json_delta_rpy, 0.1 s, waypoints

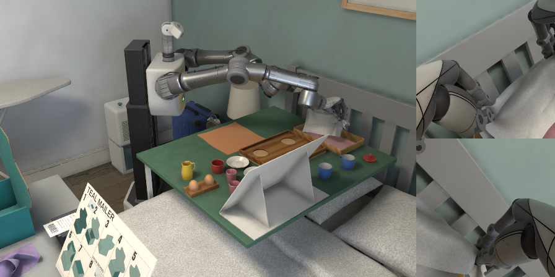R 927 -299 152, 54 7 -84, 69 54 49, 0, tips 17 45 136, 27 56 136, 6 53 135, -11 51 132. L 814 -172 142, 36 -6 -93, -88 -36 -31, 0, tips 19 -52 131, 22 -65 136, 6 -58 134, -11 -56 132. Base. Camera 449 -2114 978, -8 88 -47, 100 8 -1

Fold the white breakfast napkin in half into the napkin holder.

{"right": {"position": {"x": -22.0, "y": -3.5, "z": 8.2}, "rotation": {"roll": 9.2, "pitch": -0.3, "yaw": -5.0}, "thumb": {"thumb_x": 1.9, "thumb_y": 13.2, "thumb_z": -4.2}, "index": {"index_x": -3.1, "index_y": -9.4, "index_z": -3.2}, "middle": {"middle_x": 0.7, "middle_y": -1.2, "middle_z": -0.7}, "ring": {"ring_x": 0.0, "ring_y": -0.1, "ring_z": 0.0}}, "left": {"position": {"x": -22.5, "y": -2.9, "z": 25.6}, "rotation": {"roll": 6.8, "pitch": -2.3, "yaw": -1.1}, "thumb": {"thumb_x": 2.7, "thumb_y": -27.0, "thumb_z": -16.0}, "index": {"index_x": -0.7, "index_y": 24.4, "index_z": -11.0}, "middle": {"middle_x": -0.4, "middle_y": 9.3, "middle_z": -4.7}, "ring": {"ring_x": 0.0, "ring_y": -0.5, "ring_z": 0.0}}, "base": {"forward": -0.1, "left": -0.1, "turn_left": 0.0}}
